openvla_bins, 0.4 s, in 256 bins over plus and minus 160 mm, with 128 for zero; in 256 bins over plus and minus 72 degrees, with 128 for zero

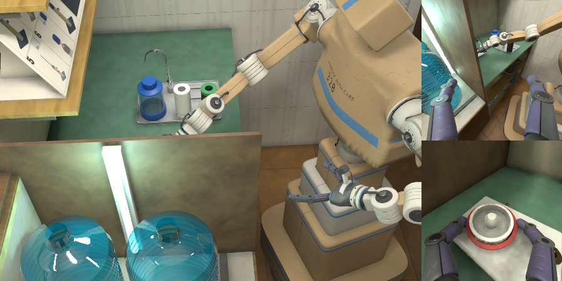R -198 108 1819, -68 73 6, -58 -59 56, 91, tips 0 -54 146, 0 53 147. L 269 109 1484, -63 -19 75, 70 -55 45, 126, tips 0 75 146, 0 -74 147. Base. Camera 1463, -3 -66 -75

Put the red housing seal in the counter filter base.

128 128 128 128 128 128 218 128 120 128 128 137 128 128 128 128 128 128 128 255 128 128 128 128 128 128 128 128 128
